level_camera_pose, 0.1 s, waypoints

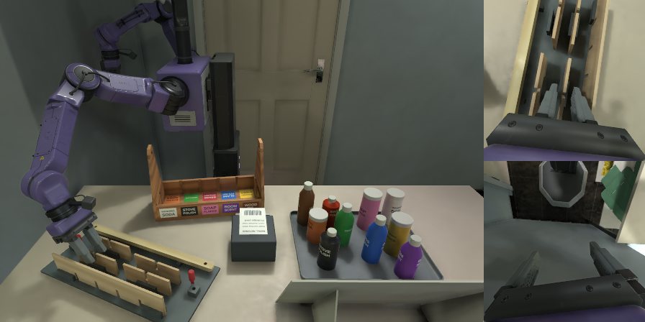R -530 346 1262, 0 100 0, 24 0 -97, 94. L -385 580 556, 41 90 -17, -38 1 -92, 29. Base. Camera 640, 0 49 87, 100 1 0
R368587565500600500524500403094 L404645389541590483462501408029 B500500500

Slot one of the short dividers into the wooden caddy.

R367586565500600500524500403094 L404647389540590484462500407029
